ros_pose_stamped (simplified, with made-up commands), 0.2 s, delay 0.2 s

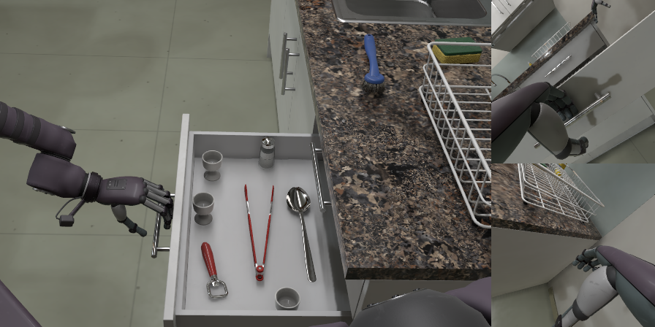R 635 -514 309, 0 0 -100, 100 0 0, 114, tips 15 -24 137, 21 109 141, 4 109 141, -13 110 136, -28 111 118. L 546 280 31, 36 -35 -86, -61 61 -50, 45, tips 15 -11 140, 21 -72 140, 4 -71 140, -12 -73 136, -27 -76 121. Camera 18 -440 1011, 56 49 -67, 69 -72 5
right_pose: {position: {x: 0.6351, y: -0.5140, z: 0.3086}, orientation: {x: -0.707, y: -0.707, z: 0.001, w: 0.001}}
right_gripper: {position: 0.1142}
right_thumb: {thumb_x: 0.0151, thumb_y: -0.0244, thumb_z: 0.1374}
right_index: {index_x: 0.0211, index_y: 0.1092, index_z: 0.1406}
right_middle: {middle_x: 0.0039, middle_y: 0.1095, middle_z: 0.1405}
right_ring: {ring_x: -0.0126, ring_y: 0.1100, ring_z: 0.1359}
right_little: {little_x: -0.0281, little_y: 0.1111, little_z: 0.1182}
left_pose: {position: {x: 0.5459, y: 0.2804, z: 0.0311}, orientation: {x: -0.369, y: 0.892, z: -0.240, w: 0.103}}
left_gripper: {position: 0.0452}
left_thumb: {thumb_x: 0.0153, thumb_y: -0.0113, thumb_z: 0.1396}
left_index: {index_x: 0.0209, index_y: -0.0720, index_z: 0.1403}
left_middle: {middle_x: 0.0042, middle_y: -0.0710, middle_z: 0.1401}
left_ring: {ring_x: -0.0125, ring_y: -0.0730, ring_z: 0.1360}
left_little: {little_x: -0.0273, little_y: -0.0760, little_z: 0.1208}

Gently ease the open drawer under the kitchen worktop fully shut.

right_pose: {position: {x: 0.6353, y: -0.5139, z: 0.3086}, orientation: {x: -0.707, y: -0.707, z: 0.000, w: 0.000}}
left_pose: {position: {x: 0.5536, y: 0.2723, z: 0.0322}, orientation: {x: -0.370, y: 0.892, z: -0.238, w: 0.101}}
left_gripper: {position: 0.0323}
left_thumb: {thumb_x: 0.0154, thumb_y: -0.0187, thumb_z: 0.1396}
left_index: {index_x: 0.0209, index_y: -0.0650, index_z: 0.1403}
left_middle: {middle_x: 0.0042, middle_y: -0.0638, middle_z: 0.1408}
left_ring: {ring_x: -0.0125, ring_y: -0.0642, ring_z: 0.1360}
left_little: {little_x: -0.0273, little_y: -0.0672, little_z: 0.1208}
